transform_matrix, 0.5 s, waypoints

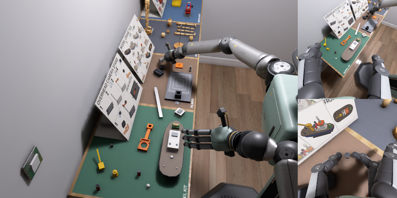R 646 -799 32, 51 -54 -66, -70 -71 5, 26, tips 0 -23 145, 23 99 133, 0 20 146, -23 100 131. L 390 156 461, 48 -60 -64, -83 -55 -11, 126, tips 0 76 145, 23 -74 147, 0 -74 147, -23 -74 147. Base. Camera 491 733 1188, 11 -69 -72, -98 -17 1
right matrix: 0.501 -0.698 0.513 0.646 -0.438 -0.715 -0.545 -0.799 0.746 0.048 -0.664 0.032; gripper: 0.026; thumb: 0.000 -0.023 0.145; index: 0.023 0.099 0.133; middle: 0.000 0.020 0.146; ring: -0.023 0.100 0.131
left matrix: 0.288 -0.826 0.484 0.390 -0.583 -0.552 -0.596 0.156 0.760 -0.110 -0.641 0.461; gripper: 0.126; thumb: 0.000 0.076 0.145; index: 0.023 -0.074 0.147; middle: 0.000 -0.074 0.147; ring: -0.023 -0.074 0.147
base: 0.000 0.000 0.000

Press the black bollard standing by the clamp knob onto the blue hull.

right matrix: 0.505 -0.691 0.516 0.647 -0.435 -0.721 -0.540 -0.799 0.745 0.048 -0.665 0.028; gripper: 0.016; thumb: 0.000 -0.017 0.145; index: 0.023 0.103 0.129; middle: 0.000 0.015 0.147; ring: -0.023 0.102 0.129
left matrix: 0.288 -0.826 0.484 0.390 -0.582 -0.552 -0.597 0.156 0.760 -0.110 -0.640 0.460
